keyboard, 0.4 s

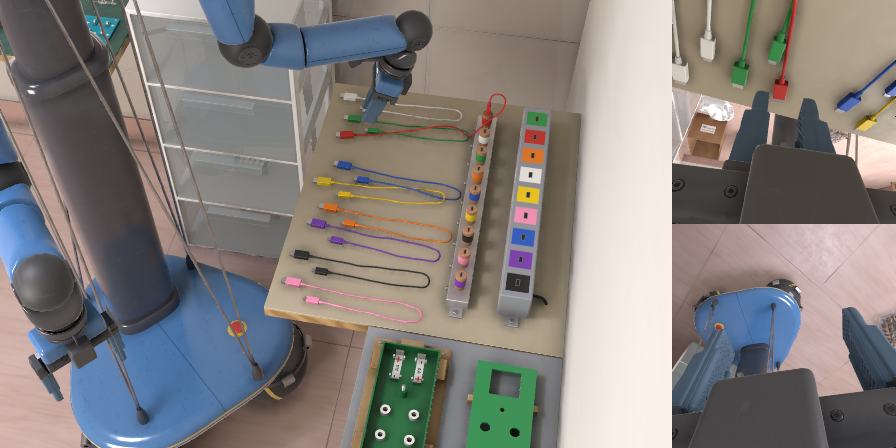R -406 1166 674, 0 100 0, -79 0 -62, 94. L 27 1311 1354, -36 93 2, -5 0 -100, 26. Base. Camera 1387, -3 78 63, 100 3 0

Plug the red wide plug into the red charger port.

L> a2 f9 j4
